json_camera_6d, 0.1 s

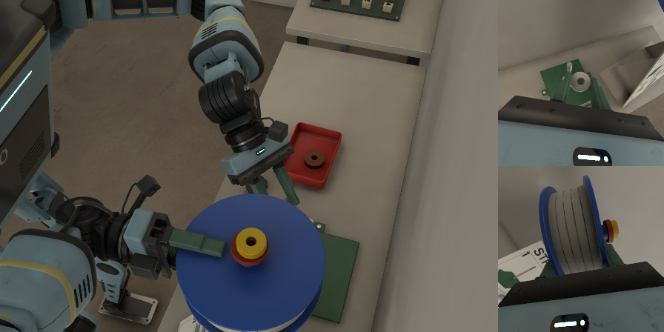R -42 129 743, 96 19 -20, -5 -58 -81, 62. L 58 67 929, 46 86 23, -80 51 -33, 34. Base. Camera 1020, -5 -59 -81
{"right": {"position": [-0.042, 0.129, 0.743], "rotation": [0.266, -0.793, 0.549, -0.055, -0.581, -0.812], "gripper": 0.062}, "left": {"position": [0.058, 0.067, 0.929], "rotation": [0.400, 0.035, -0.916, -0.795, 0.510, -0.328], "gripper": 0.034}, "base": [0.000, 0.000, 0.000]}

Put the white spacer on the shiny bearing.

{"right": {"position": [-0.042, 0.127, 0.741], "rotation": [0.266, -0.793, 0.548, -0.077, -0.584, -0.808], "gripper": 0.022}, "left": {"position": [0.089, 0.070, 0.915], "rotation": [0.397, 0.032, -0.917, -0.794, 0.512, -0.326], "gripper": 0.025}, "base": [0.000, 0.000, 0.000]}
